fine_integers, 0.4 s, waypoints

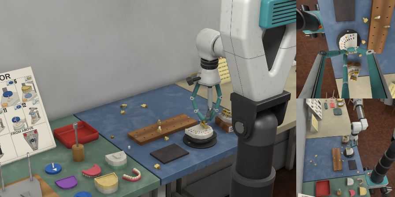R 366 -157 94, 4 -4 -100, 84 -54 6, 6, tips 0 -3 198, 12 5 199, -11 5 199. Base. Camera -753 879 869, 74 -52 -42, -58 -82 -1
36561,-15747,9443,27128,14770,310,584,0,-273,19831,1199,523,19896,-1111,492,19905,0,0,0

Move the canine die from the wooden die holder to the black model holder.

36301,-15803,8231,27430,14162,377,0,0,-273,19731,-50,313,19495,132,288,19503,1,-14,-2
